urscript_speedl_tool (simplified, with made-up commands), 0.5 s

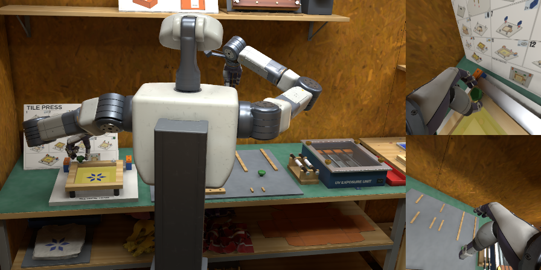R 120 463 1747, 0 100 0, 5 0 100, 96, tips 15 -12 123, 21 106 124, 4 106 125, -13 107 122, -28 104 102. L -505 769 1700, 1 100 1, 97 0 -24, 42, tips 15 -18 124, 24 -76 126, 6 -75 126, -10 -41 66, -22 -40 59. Base. Camera 869, 1 36 93, 100 -4 0

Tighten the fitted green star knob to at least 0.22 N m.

right: speedl(in_tool([0.000, 0.000, 0.000, 0.00, 0.00, 0.00]), a=5)
right: rq_move(0)
right: set_thumb([0.000, 0.000, 0.000])
right: set_index([0.000, 0.000, 0.000])
right: set_middle([0.000, 0.000, 0.000])
right: set_ring([0.000, 0.000, 0.000])
right: set_little([0.000, 0.000, 0.000])
left: speedl(in_tool([0.000, 0.001, 0.000, 0.01, 0.00, -1.24]), a=5)
left: rq_move(178)
left: set_thumb([-0.001, -0.014, 0.000])
left: set_index([0.000, 0.017, 0.000])
left: set_middle([0.000, 0.017, 0.000])
left: set_ring([0.000, 0.000, 0.000])
left: set_little([0.000, 0.000, 0.000])
set_base([0.000, 0.000, 0.000])
